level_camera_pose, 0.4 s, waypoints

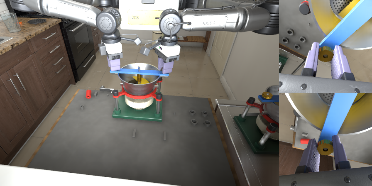R -104 325 610, 1 100 1, 38 0 -93, 26. L 101 324 586, 0 100 0, -38 0 93, 25. Base. Camera 549, 0 61 79, 100 0 0
R474581402501600501538500407026 L525581397500600500462500593025 B500500500

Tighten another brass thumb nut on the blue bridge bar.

R474581402500600501538500408037 L525581397499600500462499593037
